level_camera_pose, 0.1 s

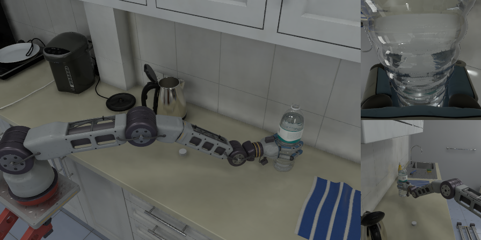R 420 863 927, 98 1 20, -20 -1 98, 32, tips 18 -29 144, 18 19 143, -18 19 143, -18 -20 143. Camera 983, -2 62 79, 100 4 0
R605716482598501520480499598032t500500500i500500500m500500500r500500500

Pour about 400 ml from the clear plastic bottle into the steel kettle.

R605713482598501520480499598017t500517496i500474489m500477492r500525490
